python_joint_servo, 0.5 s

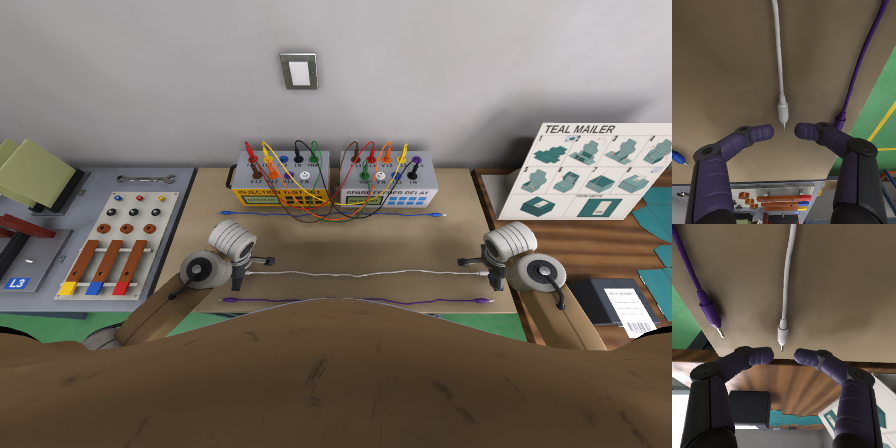R joints -14 23 -2 109 -10 -96 17, 250 -442 31, 0 -39 -92, 100 0 0, 21, tips 0 -19 130, 0 18 130. L joints -3 20 -35 110 4 -106 31, 250 273 31, 0 29 -96, -100 1 0, 21, tips 0 19 130, 0 -18 130. Torso joints 671. Base. Head 0 63. Camera 76 -1 670, 45 0 -89, 0 -100 0
right.servo_j([-0.244, 0.396, -0.028, 1.899, -0.177, -1.673, 0.297])
right.gripper.move(0.021)
right.move_thumb(0.000, -0.019, 0.130)
right.move_index(0.000, 0.018, 0.130)
left.servo_j([-0.045, 0.350, -0.612, 1.922, 0.078, -1.854, 0.545])
left.gripper.move(0.021)
left.move_thumb(0.000, 0.019, 0.130)
left.move_index(0.000, -0.018, 0.130)
torso.move(0.671)
base.move(0.000, 0.000, 0.000)
head.move(0.000, 1.099)

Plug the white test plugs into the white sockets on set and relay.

right.servo_j([-0.219, 0.431, -0.124, 1.787, -0.161, -1.592, 0.385])
right.move_index(0.000, 0.019, 0.130)
left.servo_j([-0.038, 0.338, -0.640, 1.810, 0.076, -1.753, 0.569])
left.move_index(0.000, -0.019, 0.130)
head.move(-0.003, 1.097)
